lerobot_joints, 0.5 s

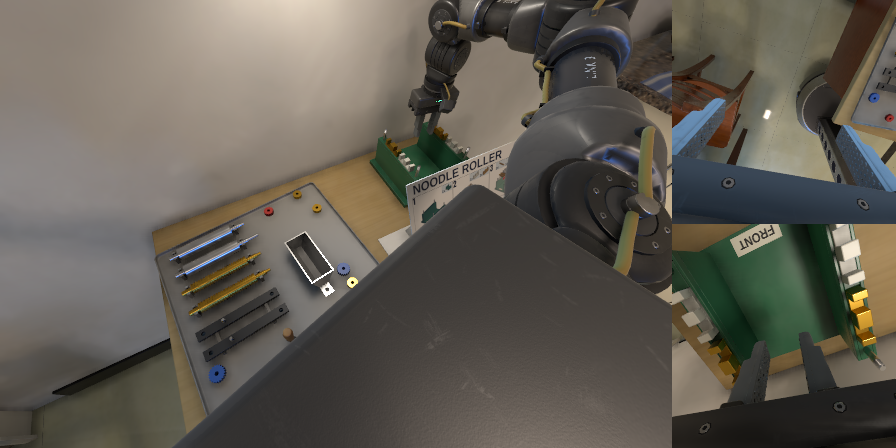R joints 103 73 -118 70 -76 8 -67, 433 -678 155, 0 -1 -100, 43 90 -1, 30. L joints 150 51 -134 118 -80 33 136, 420 399 396, 0 0 -100, -17 -98 0, 110. Torso joints 808. Base. Head -42 56. Camera 103 -48 672, 42 -37 -83, -67 -74 0
{"right_j1.pos": 103.0, "right_j2.pos": 72.7, "right_j3.pos": -118.4, "right_j4.pos": 70.0, "right_j5.pos": -75.9, "right_j6.pos": 8.2, "right_j7.pos": -66.8, "right_grip.pos": 28, "left_j1.pos": 150.1, "left_j2.pos": 50.7, "left_j3.pos": -134.4, "left_j4.pos": 117.9, "left_j5.pos": -80.2, "left_j6.pos": 33.2, "left_j7.pos": 135.8, "left_grip.pos": 100, "t1.pos": 808.0, "forward.pos": 0.0, "left.pos": 0.0, "turn_left.pos": 0.0, "pan.pos": -42.0, "tilt.pos": 56.0}

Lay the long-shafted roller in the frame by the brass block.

{"right_j1.pos": 104.5, "right_j2.pos": 68.1, "right_j3.pos": -116.9, "right_j4.pos": 96.8, "right_j5.pos": -76.3, "right_j6.pos": 3.5, "right_j7.pos": -19.9, "right_grip.pos": 31, "left_j1.pos": 150.0, "left_j2.pos": 50.7, "left_j3.pos": -134.4, "left_j4.pos": 117.9, "left_j5.pos": -80.1, "left_j6.pos": 33.1, "left_j7.pos": 135.8, "left_grip.pos": 100, "t1.pos": 808.8, "forward.pos": 0.0, "left.pos": 0.0, "turn_left.pos": 0.0, "pan.pos": -42.0, "tilt.pos": 56.0}
